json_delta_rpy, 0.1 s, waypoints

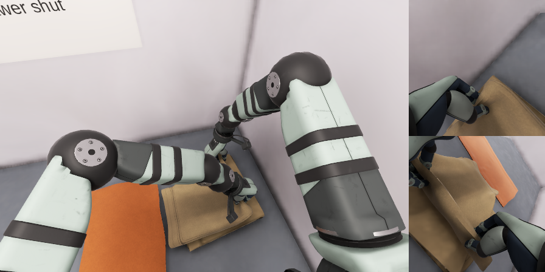R 508 -203 911, 2 -36 -93, -8 93 -36, 2, tips 13 26 104, 18 42 105, 4 40 106, -11 40 103. L 345 -216 910, 0 7 -100, -8 99 7, 2, tips 12 -23 104, 18 -38 104, 4 -38 106, -11 -39 103. Base. Head -17 49. Camera 130 -25 1524, 63 -19 -75, -29 -96 0

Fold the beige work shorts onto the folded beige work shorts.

{"right": {"position": {"x": 1.5, "y": -22.4, "z": -20.1}, "rotation": {"roll": -2.7, "pitch": -0.2, "yaw": 0.1}, "grip": 0.00, "thumb": {"thumb_x": 5.3, "thumb_y": 41.7, "thumb_z": -24.4}, "index": {"index_x": -4.2, "index_y": -26.2, "index_z": -16.1}, "middle": {"middle_x": 1.0, "middle_y": -14.7, "middle_z": -8.9}, "ring": {"ring_x": -0.1, "ring_y": -0.8, "ring_z": -0.6}}, "left": {"position": {"x": 2.2, "y": -23.5, "z": -20.1}, "rotation": {"roll": 1.5, "pitch": 0.3, "yaw": 0.0}, "grip": 0.00, "thumb": {"thumb_x": 6.0, "thumb_y": -40.0, "thumb_z": -22.0}, "index": {"index_x": -3.5, "index_y": 22.0, "index_z": -14.4}, "middle": {"middle_x": 1.1, "middle_y": 12.2, "middle_z": -8.4}, "ring": {"ring_x": 0.4, "ring_y": 0.5, "ring_z": -1.1}}, "base": {"forward": -0.2, "left": -0.7, "turn_left": 0.0}, "head": {"pan": -0.8, "tilt": 0.6}}
